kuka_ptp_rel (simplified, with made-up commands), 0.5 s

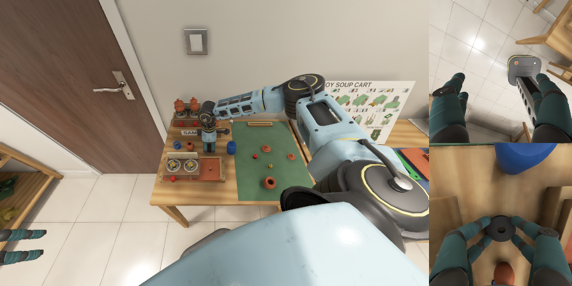R joints 87 41 -113 88 -92 64 76, 500 -213 13, 0 0 -100, -88 48 0, 33, tips 19 -24 131, 19 25 131, -19 27 131, -19 -23 130. L joints 139 99 -116 140 -76 110 -45, 292 331 258, 0 0 -100, 0 -100 0, 112, tips 19 66 131, 19 -66 131, -19 -66 131, -19 66 131. Torso joints 705. Base. Head -28 53. Camera 118 -34 595, 53 -29 -80, -47 -88 0

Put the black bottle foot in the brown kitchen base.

R: PTP_REL {A1 8.50, A2 6.82, A3 2.49, A4 18.58, A5 0.89, A6 8.26, A7 3.05}
R: GRIP(17.8)
L: PTP_REL {A1 -0.02, A2 0.19, A3 0.00, A4 0.15, A5 -0.09, A6 0.03, A7 -0.02}
